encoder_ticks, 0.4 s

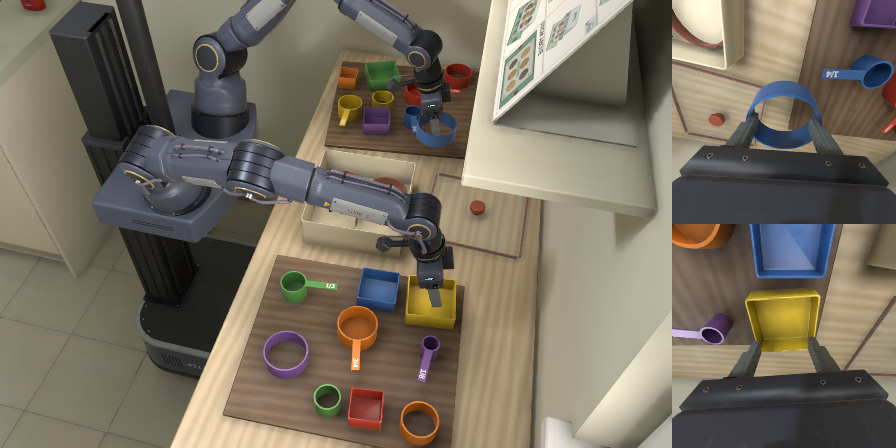R joints 10 61 14 41 -31 65 -6, 714 -286 91, 24 3 -97, -14 99 0, 67. L joints -12 47 -8 68 -22 55 26, 643 176 138, 25 4 -97, -17 99 0, 72. Torso joints 533. Base. Camera 688 -1044 1143, -16 63 -76, 97 25 0
2167,2742,2203,2518,1694,2785,1982,67,1909,2581,1961,2822,1795,2675,2340,72,533,0,0,2048

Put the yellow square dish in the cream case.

2167,2742,2203,2518,1694,2785,1982,67,1789,2566,1950,2920,1762,2657,2524,75,533,0,0,2048
